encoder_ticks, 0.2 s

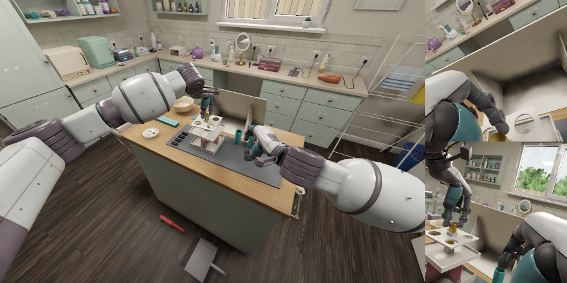R joints 48 62 -55 140 8 -61 88, 574 -131 212, 43 36 -83, 90 -8 44, 20, tips 24 30 133, 25 86 135, 9 55 93. L joints 84 32 -71 93 48 -73 48, 802 33 216, 3 -2 -100, -98 20 -3, 1, tips 7 -44 153, 37 -76 155, 9 -55 87. Torso joints 553. Base. Head 0 43. Camera 131 0 648, 73 0 -68, 0 -100 0
2592,2749,1427,3639,2139,1350,3050,20,24,30,133,25,86,135,9,55,93,2999,2407,1239,3110,2597,1215,2597,1,7,-44,153,37,-76,155,9,-55,87,553,0,0,2048,2050,2537

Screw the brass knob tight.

2593,2748,1427,3638,2140,1349,3050,21,24,29,133,25,86,135,9,55,93,2999,2408,1239,3109,2597,1216,2596,0,3,-46,153,39,-73,155,9,-55,87,553,0,0,2048,2050,2537
